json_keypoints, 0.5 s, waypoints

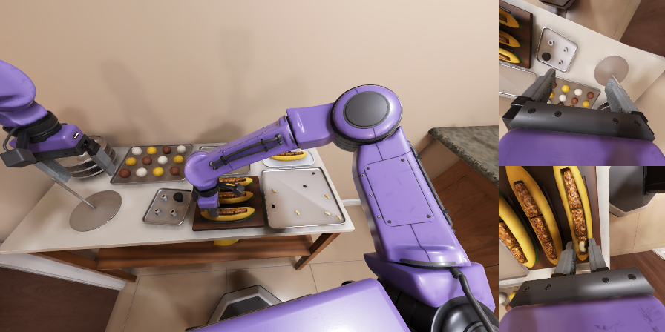R 414 37 76, 0 1 -100, -99 16 0, 26. L 480 320 265, 0 0 -100, 0 100 0, 94. Base. Camera 127 -17 590, 65 -15 -74, -22 -98 0
{"right": {"points": [414.0, 36.6, 195.5, 436.7, 33.8, 75.5, 391.1, 41.1, 75.6]}, "left": {"points": [479.8, 320.2, 385.1, 479.8, 377.2, 265.1, 479.8, 263.2, 265.1]}, "base": [0.0, 0.0, 0.000]}

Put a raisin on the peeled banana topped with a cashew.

{"right": {"points": [413.1, 31.8, 211.9, 432.8, 29.0, 91.9, 393.4, 36.7, 92.0]}, "left": {"points": [479.8, 320.0, 385.2, 479.8, 377.0, 265.2, 479.8, 263.0, 265.2]}, "base": [-0.2, 0.0, 0.000]}
